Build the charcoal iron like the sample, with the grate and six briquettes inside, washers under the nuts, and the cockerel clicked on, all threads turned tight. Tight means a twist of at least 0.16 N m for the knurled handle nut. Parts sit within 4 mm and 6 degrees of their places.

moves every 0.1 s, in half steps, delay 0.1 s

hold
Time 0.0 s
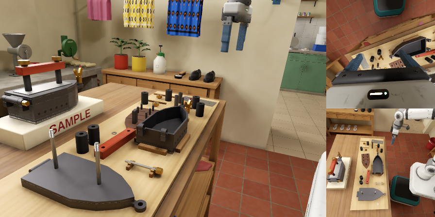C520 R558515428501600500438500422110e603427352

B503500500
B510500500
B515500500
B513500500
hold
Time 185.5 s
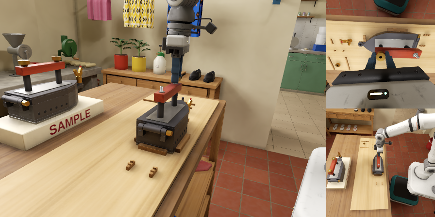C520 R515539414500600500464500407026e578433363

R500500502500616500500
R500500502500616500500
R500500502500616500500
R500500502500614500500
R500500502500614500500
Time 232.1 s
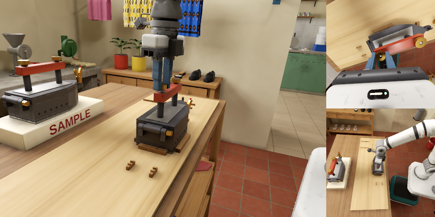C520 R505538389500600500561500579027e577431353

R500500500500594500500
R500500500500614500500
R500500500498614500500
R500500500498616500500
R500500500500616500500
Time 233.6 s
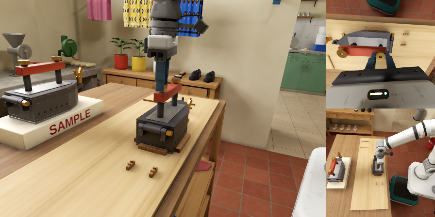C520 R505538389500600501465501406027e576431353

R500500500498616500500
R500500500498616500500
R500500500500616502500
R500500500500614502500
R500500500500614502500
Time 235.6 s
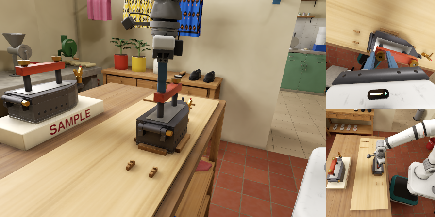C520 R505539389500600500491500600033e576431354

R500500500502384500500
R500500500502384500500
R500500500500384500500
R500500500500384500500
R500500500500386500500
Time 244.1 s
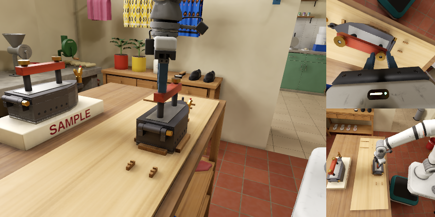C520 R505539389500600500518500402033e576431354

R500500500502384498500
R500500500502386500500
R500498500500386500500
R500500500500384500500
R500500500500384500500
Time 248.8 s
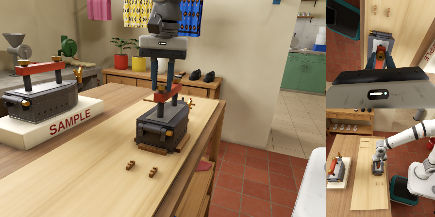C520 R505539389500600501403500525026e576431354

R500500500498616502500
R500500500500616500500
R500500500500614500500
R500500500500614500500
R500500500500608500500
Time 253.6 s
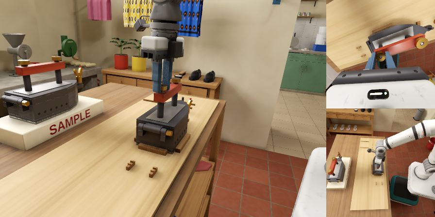C520 R504539389500600500562500579026e576432354

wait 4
R500500500500546500500
R500500500500594500500
R500500500500614500500
R500500500500614500500
R500500500500616500500
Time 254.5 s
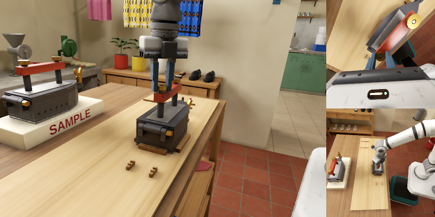C520 R505539389500600500596500527026e576432354

R500500500500616500500
R500500500500616502500
R500500500500616502500
R500500500500616502500
R500500500500614500500
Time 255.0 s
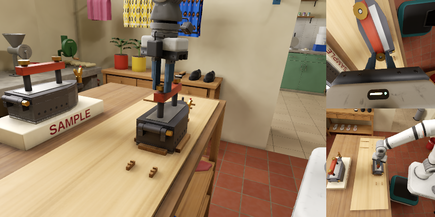C520 R505539389500600500571500430026e576432354

R498500500500614500500
R498500500500616502500
R498500500500616502500
R500500500498616502500
R500500500498616502500
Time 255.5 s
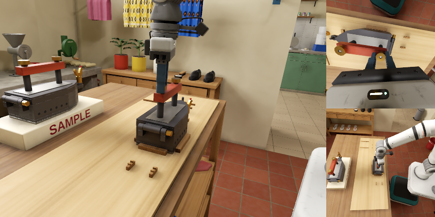C520 R505539389500600501475501403026e576431354

R500500500498616500500
R500500500498616500500
R500500502500616502500
R500500502500614502500
R500500502500614502500
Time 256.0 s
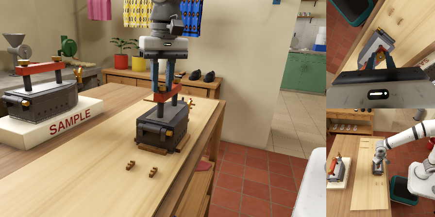C520 R505540389500600500404500473026e576432354

R500500502500616502500
R500500502500616502500
R502500502500616500500
R502500502500616500500
R502500500500616500500
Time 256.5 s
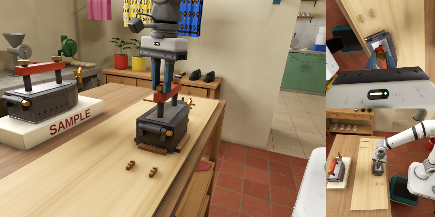C520 R504540389500600500429500570026e576432354

R502500500500616502500
R502500500500614502500
R502500500500608500500
R502500500498570500500
R502500500500526500510
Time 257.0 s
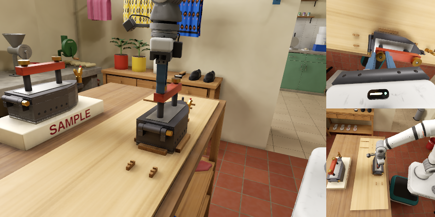C520 R504540389500600501520499598026e576432354

R502500500500502500507
R502500500500490500500
R500500500500454500500
R500500500500416500500
R500500500500396498500
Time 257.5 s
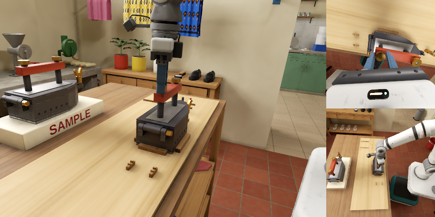C520 R505540389500600500503500600033e576431354

R500500500500392498500
R498500500500392500500
R500498500500392500500
R500498500500390500500
R500498498500390500500
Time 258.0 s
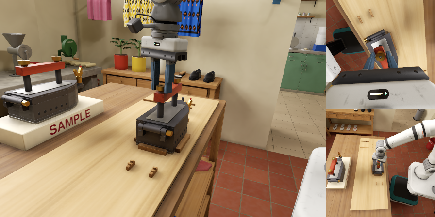C520 R505540389500600500419500558033e576432354

R500500500500392500500
R500500500500392500500
R500500500500392500500
R500500500502390500500
R502500500502390500500
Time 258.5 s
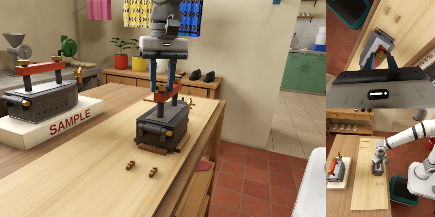C520 R504540389500600500407500464033e576432354

R500500500500392500500
R500500500500392498500
R500500500500392498500
R500498498500392500500
R500498500500392500500
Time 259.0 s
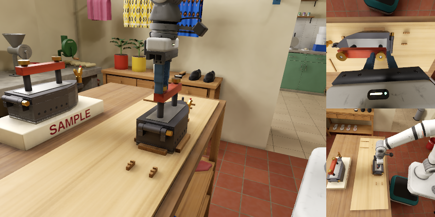C520 R504540389500600500479500402033e576432354

R500500500502390500500
R500500500502390500500
R500500500500392500500
R502500500500392500500
R500500500500392500500
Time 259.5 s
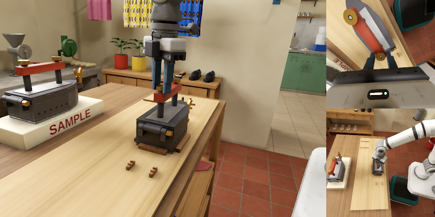C520 R505540389500600500570500428033e576432354

R500498500502392500500
R500500500502390500500
R500500500500398500500
R500500500500436500500
R500500500500476500500
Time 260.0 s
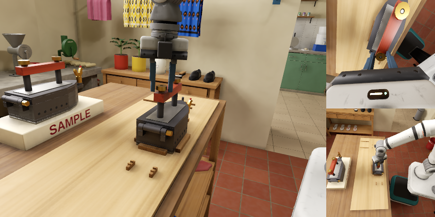C520 R504540389500600500599500514033e576432354

hold
R500500500500500500489
hold
hold
hold
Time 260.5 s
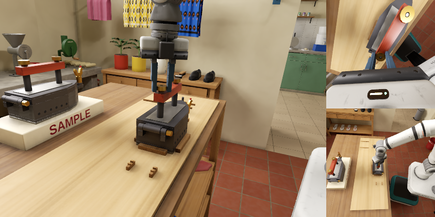C520 R504540389500600500598500518026e576432354

hold
R500498500500500500493
R500498500500500500504
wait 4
R500498500500544500500
R500498500500588500500
R500498500500608500500
R500500500500608500500
R500500500500608500500
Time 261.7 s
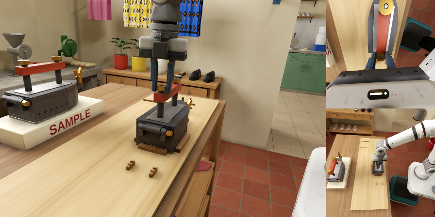C520 R505540389500600500595500469026e576432354

R500500500500608500500
R500500500500608502500
R500500500500608502500
R500500500500610502500
R500500500500610500500
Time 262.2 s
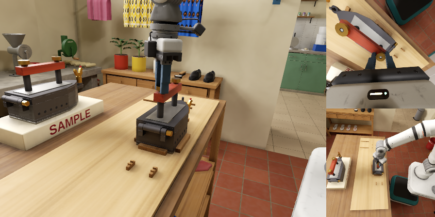C520 R505540389500600501527500404026e576432354

R500500500498608500500
R500500500498608502500
R500500500500610502500
R500500500500610500500
R500500502498608500500
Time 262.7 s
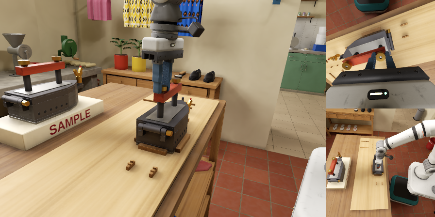C520 R505540389500600501434500425026e576432354

R500500502500608502500
R500500500500608502500
R500500498500608500500
R500500498498610500500
R500500500498612502500
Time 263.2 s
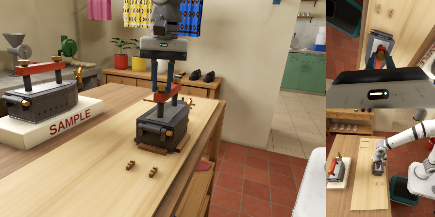C520 R505540389500600501401500512025e576432354

R500500500500612502500
R500500500500604500505
R500500500500566500500
R500500500500526500505
hold
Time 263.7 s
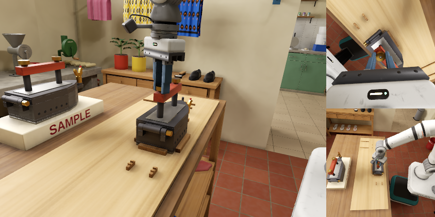C520 R504540389500600500445500583026e576432354

R500500500500502500505
hold
R500500500500502500505
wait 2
R500500500500544500500
R500500500500580502500
R500500500500564502505
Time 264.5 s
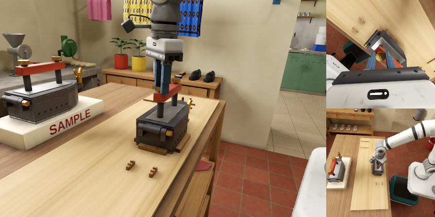C520 R504540389500600500464500593027e576432354

R502500500500526500500
hold
hold
hold
hold
R500498500500500500510
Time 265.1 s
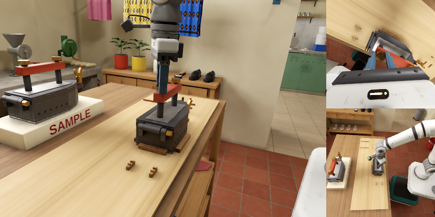C520 R505540389500600500482500598027e576432354

R500498500500500500509
R500500500
hold
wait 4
R500486500
R502474502500500500496
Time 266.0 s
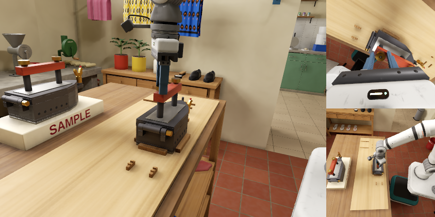C520 R505540389500600500482500598036e576432354

R507460515500498500500
R514456535500494500500
R526466563500486500500
R534486583500482500500
R540500596500480500500
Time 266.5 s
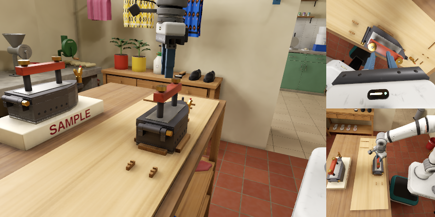C520 R509531398500600500476500597032e580430354

R540502598500480498500
R539502592502480498500
R533506579502482500500
R528508564500486500500
R522510550500490498500
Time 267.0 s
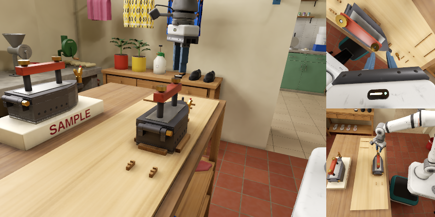C520 R518532421500600500460500591032e580432363

R514514537502492498500
R511520528502494500500
R516532537500492500500
R521546552500490500500
R527560566500486500500
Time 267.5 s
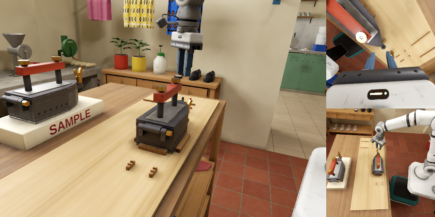C520 R523538432500600500452501588032e579435370

R530566572500484500500
R529566570500486500500
R526560561502488500500
R520550548502490500500
R515540533502492500500
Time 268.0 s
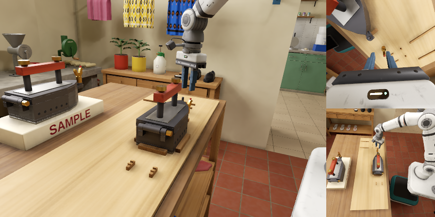C520 R530554449500600499442501581032e575443385

R507530519
R505520509
R502510502
hold
hold
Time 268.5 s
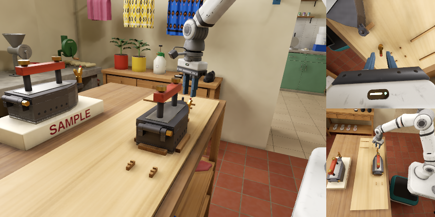C520 R531561453500600500440500580032e574447390

hold
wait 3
R498508500
R498518500
R498534500498502498500
R500542502
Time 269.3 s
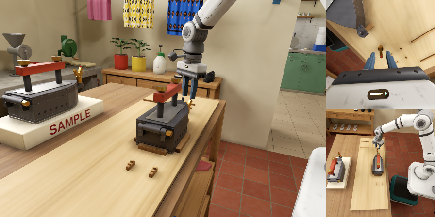C520 R531563453500600500440500580032e573448391

R500538502500500500500
R500530500
R500520498
R500514498
R500506500
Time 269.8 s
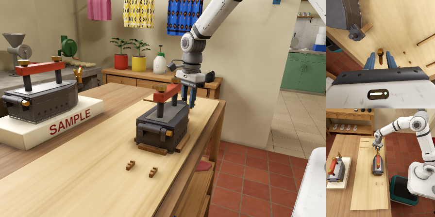C520 R531572453501600499440501580032e570451394

hold
R500500500500500500468
hold
hold
hold
hold
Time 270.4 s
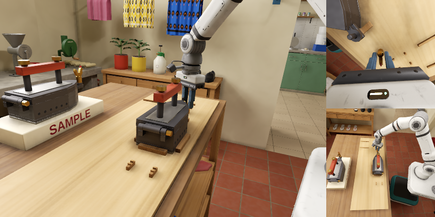C520 R531572453501600499440501580018e570452395

hold
hold
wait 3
R502488500
R502472500
R500446500
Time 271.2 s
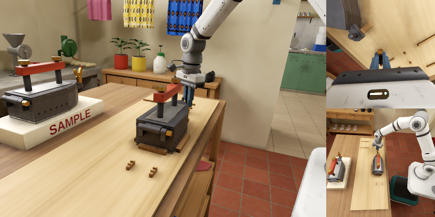C520 R531571453501600499440501580009e570452394

R500428498
R497422493500496500500
R496430487500490500500
R492448478500480500500
R487464469500474500500
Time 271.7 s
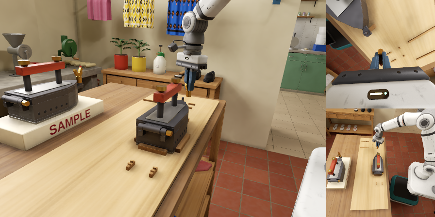C520 R530553451500600500436500577009e575445387

R484472461500468500500
R483474458500464500500
R485474457500464500500
R485478459500466500500
R486482465500470500500
